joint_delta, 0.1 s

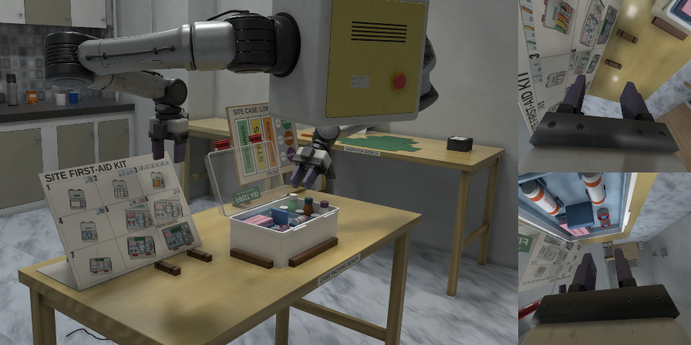R joints 59 55 -103 123 91 -36 124, 290 -120 206, -23 67 -71, -95 -32 0, 32. L joints 81 54 -102 121 75 -77 10, 420 234 287, 0 0 -100, -87 -50 0, 57. Torso joints 510. Base. Camera -896 827 588, 81 -54 -23, -55 -83 3

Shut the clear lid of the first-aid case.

R497498498495500503496500 L496499498498496503500500 T528 B500500500
